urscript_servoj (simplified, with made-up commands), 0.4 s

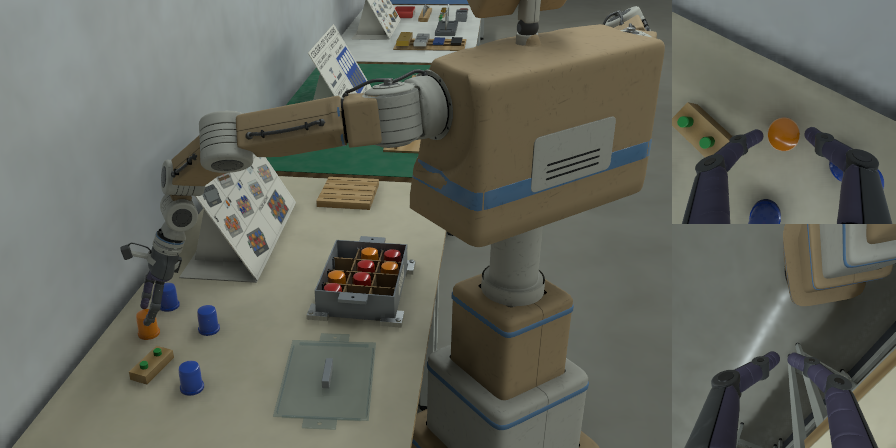R joints 90 54 -122 129 -64 -20 83, 249 -321 96, 0 1 -100, 21 98 1, 8, tips 0 -13 146, 0 12 146. L joints 79 58 -122 59 -49 -9 -93, 377 663 56, 8 40 -91, 98 -20 0, 48, tips 0 32 146, 0 -32 146. Torso joints 593. Base. Camera -983 955 933, 78 -43 -46, -50 -86 -4
right: servoj([1.5680, 0.9412, -2.1268, 2.2538, -1.1089, -0.3486, 1.4434])
right: rq_move(238)
right: set_thumb([0.000, -0.013, 0.146])
right: set_index([0.000, 0.012, 0.146])
left: servoj([1.3822, 1.0077, -2.1357, 1.0302, -0.8470, -0.1646, -1.6279])
left: rq_move(159)
left: set_thumb([0.000, 0.032, 0.146])
left: set_index([0.000, -0.032, 0.146])
set_torso([0.593])
set_base([0.000, 0.000, 0.0000])

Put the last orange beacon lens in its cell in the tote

right: set_index([0.000, 0.012, 0.147])
left: servoj([1.3701, 1.0028, -2.1354, 1.0214, -0.8354, -0.1619, -1.6275])
left: rq_move(167)
left: set_thumb([0.000, 0.028, 0.146])
left: set_index([0.000, -0.028, 0.146])
